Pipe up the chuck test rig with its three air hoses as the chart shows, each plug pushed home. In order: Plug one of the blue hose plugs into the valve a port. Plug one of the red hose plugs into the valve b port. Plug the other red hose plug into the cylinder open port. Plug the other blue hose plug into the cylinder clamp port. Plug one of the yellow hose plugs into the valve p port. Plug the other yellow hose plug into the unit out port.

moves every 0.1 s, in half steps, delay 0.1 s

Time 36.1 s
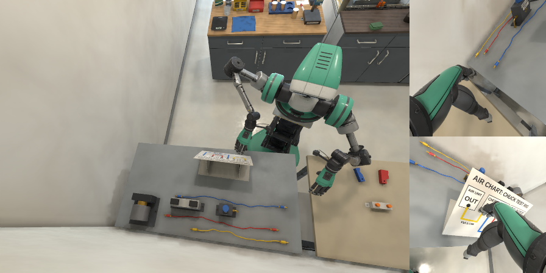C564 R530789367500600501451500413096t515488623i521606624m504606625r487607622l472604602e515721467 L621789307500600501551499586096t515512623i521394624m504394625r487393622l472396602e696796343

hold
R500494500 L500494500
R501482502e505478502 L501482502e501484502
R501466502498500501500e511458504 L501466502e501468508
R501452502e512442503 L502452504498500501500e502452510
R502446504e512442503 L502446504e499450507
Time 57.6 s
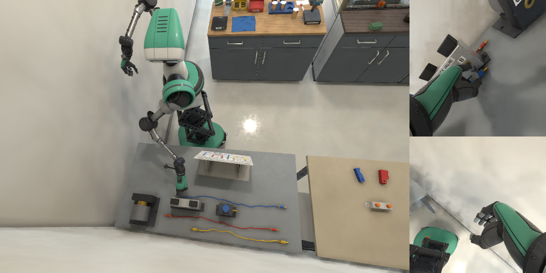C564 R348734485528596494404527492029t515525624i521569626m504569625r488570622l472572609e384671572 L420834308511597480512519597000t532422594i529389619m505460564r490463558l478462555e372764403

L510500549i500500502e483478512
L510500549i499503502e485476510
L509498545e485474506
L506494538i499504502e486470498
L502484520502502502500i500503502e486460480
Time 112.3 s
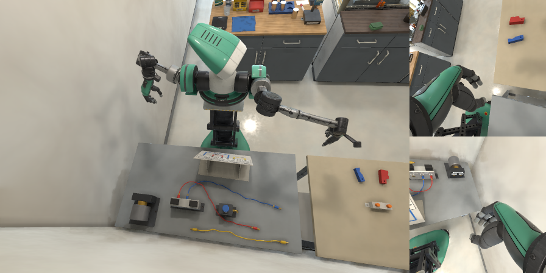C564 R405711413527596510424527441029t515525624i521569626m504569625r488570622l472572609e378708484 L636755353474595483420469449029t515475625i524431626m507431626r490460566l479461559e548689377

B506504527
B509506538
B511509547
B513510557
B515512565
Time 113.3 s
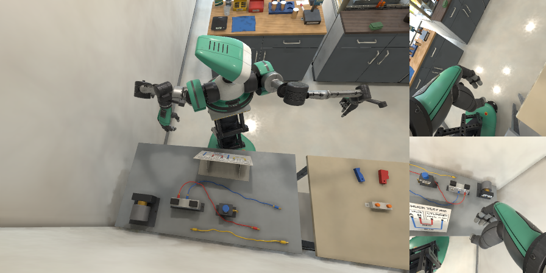C564 R438712366521596520454528416029t515525624i521569626m504569625r488570622l472572609e383708425 L673755402483595475447469421029t515475625i524431626m507431626r490460566l479461559e582689389

B518514579
B517513575
B515512569
B514511562
B512510553
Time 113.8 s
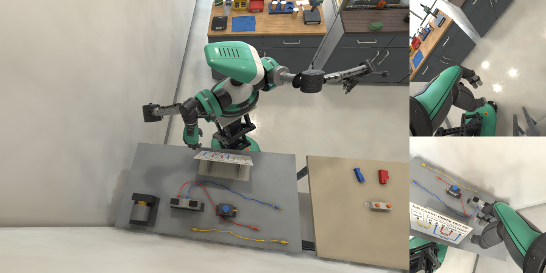C564 R470712344515596525478528406029t515525624i521569626m504569625r488570622l472572609e402708386 L687755443490595471470469410029t515475625i524431626m507431626r490460566l479461559e602689405

B510508544
B507506534
B505504522
B503502510
hold
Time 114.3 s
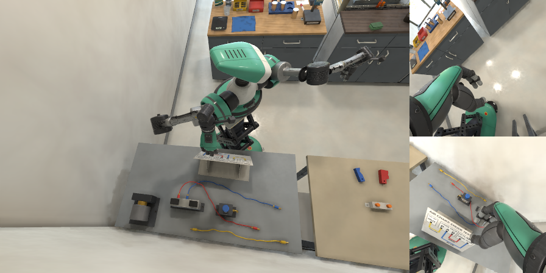C564 R487711338511596527490528404029t515525624i521569626m504569625r488570622l472572609e416708367 L690756463494595470482469407029t515475625i524431626m507431626r490460566l479461559e611689417

hold
hold
hold
hold
E497500
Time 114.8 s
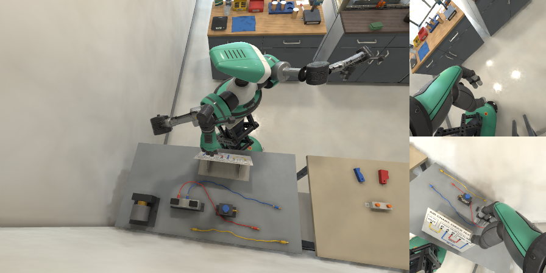C564 R486711337511596526490528404029t515525624i521569626m504569625r488570622l472572609e416708367 L689755463494595470482469407029t515475625i524431626m507431626r490460566l479461559e611689417

E483501
E459501
E430502
E402503
E376503
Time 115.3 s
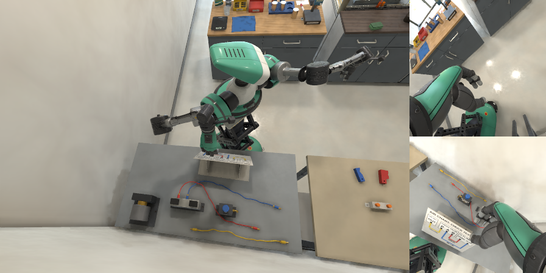C564 R486711337511596526490528404029t515525624i521569626m504569625r488570622l472572609e416708367 L689755463494595470482469407029t515475625i524431626m507431626r490460566l479461559e611689417

E354504
E338504
E329505
E326505
E329505
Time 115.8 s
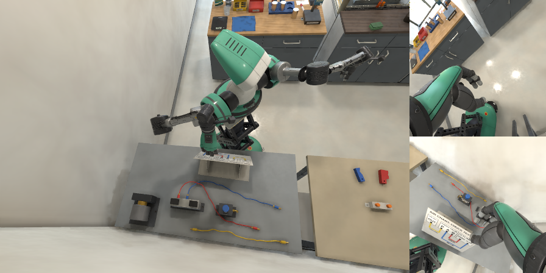C564 R486711337511596526490528404029t515525624i521569626m504569625r488570622l472572609e416708367 L689755463494595470482469407029t515475625i524431626m507431626r490460566l479461559e611689417

E339504
E356504
E378503
E404503
E434502
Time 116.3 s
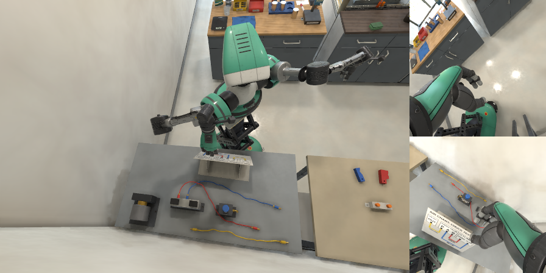C564 R487711337511596526490528404029t515525624i521569626m504569625r488570622l472572609e416708367 L689755463494595470482469407029t515475625i524431626m507431626r490460566l479461559e611689417

hold
hold
hold
hold
hold
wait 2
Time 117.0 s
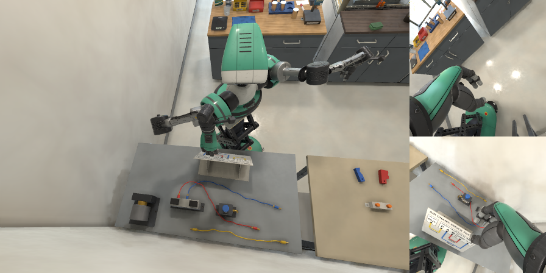C564 R486711337511596526490528404029t515525624i521569626m504569625r488570622l472572609e416708367 L689755463494595470482469407029t515475625i524431626m507431626r490460566l479461559e611689417

Rt500499500i500501500
Rt500493502i501509502m500504501r500497499
Rt500481502i501519502m500515502r501483489l502489497
Rt500470500i502531500m501528502r502471470l505475485
Rt500470497i502528497m502531499r502474452l507467463
Rm502523497r502487461l505479455
Rm501512498r501499475l501493467
